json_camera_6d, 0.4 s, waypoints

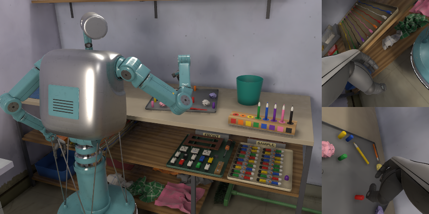R 145 -123 1833, 33 83 45, -33 -34 88, 11, tips 18 29 106, 17 65 108, 7 44 74. L -637 308 1893, -6 99 15, -40 11 -91, 46, tips 15 -16 124, 21 -77 125, 4 -77 125. Base. Camera 1456, -4 -92 -38
{"right": {"position": [0.145, -0.123, 1.833], "rotation": [-0.882, 0.443, -0.159, -0.331, -0.343, 0.879], "gripper": 0.011, "thumb": [0.018, 0.029, 0.106], "index": [0.017, 0.065, 0.108], "middle": [0.007, 0.044, 0.074]}, "left": {"position": [-0.637, 0.308, 1.893], "rotation": [0.916, 0.116, -0.384, -0.396, 0.114, -0.911], "gripper": 0.046, "thumb": [0.015, -0.016, 0.124], "index": [0.021, -0.077, 0.125], "middle": [0.004, -0.077, 0.125]}, "base": [0.000, 0.000, 0.000]}

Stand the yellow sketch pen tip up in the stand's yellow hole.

{"right": {"position": [0.050, -0.113, 1.951], "rotation": [-0.932, 0.245, -0.268, -0.342, -0.340, 0.876], "gripper": 0.011, "thumb": [0.018, 0.028, 0.106], "index": [0.017, 0.065, 0.108], "middle": [0.007, 0.043, 0.073]}, "left": {"position": [-0.637, 0.307, 1.893], "rotation": [0.916, 0.116, -0.384, -0.396, 0.114, -0.911], "gripper": 0.046, "thumb": [0.015, -0.016, 0.124], "index": [0.021, -0.078, 0.125], "middle": [0.004, -0.077, 0.125]}, "base": [0.000, 0.000, 0.000]}
